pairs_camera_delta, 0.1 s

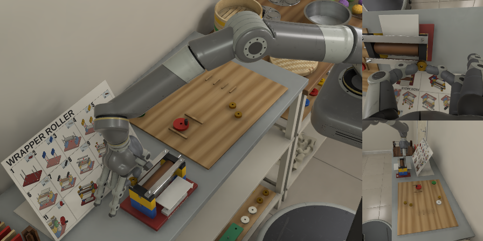R -143 175 1589, 12 65 75, -63 64 -45, 17, tips 0 -23 158, 30 112 167, 0 17 159, -30 112 167. Base. Camera 1397, -2 -70 -71

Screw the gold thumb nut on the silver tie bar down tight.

position x=+1 y=+2 z=+1 rotation rx=+2.9 ry=+16.7 rz=+19.9 grip=-15 thumb thumb_x=+0 thumb_y=+8 thumb_z=-4 index index_x=+0 index_y=-3 index_z=+1 middle middle_x=+0 middle_y=-8 middle_z=-3 ring ring_x=+0 ring_y=-4 ring_z=+2 | base forward=+0 left=+0 turn_left=+0.0
